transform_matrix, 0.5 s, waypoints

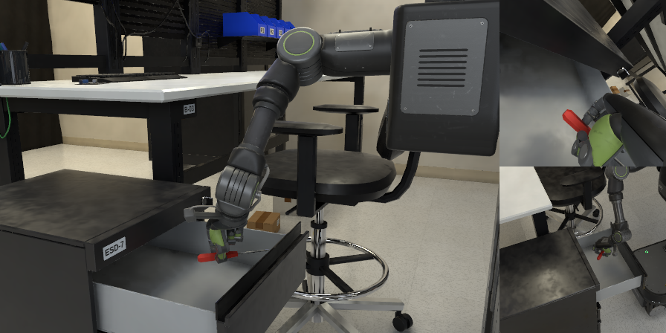R 453 4 573, 0 0 -100, 65 -76 0, 6, tips 19 35 97, 22 63 97, 6 50 61, -12 47 55, -26 45 51. Camera 17 778 975, 41 -88 -22, -91 -42 -1
matrix: 0.760 0.650 0.004 0.453 0.650 -0.760 0.003 0.004 0.005 0.000 -1.000 0.573; gripper: 0.006; thumb: 0.019 0.035 0.097; index: 0.022 0.063 0.097; middle: 0.006 0.050 0.061; ring: -0.012 0.047 0.055; little: -0.026 0.045 0.051

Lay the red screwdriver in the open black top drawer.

matrix: 0.782 0.622 0.029 0.445 0.622 -0.783 0.005 -0.001 0.026 0.014 -1.000 0.507; gripper: 0.000; thumb: 0.019 0.039 0.095; index: 0.022 0.058 0.095; middle: 0.006 0.050 0.062; ring: -0.012 0.048 0.055
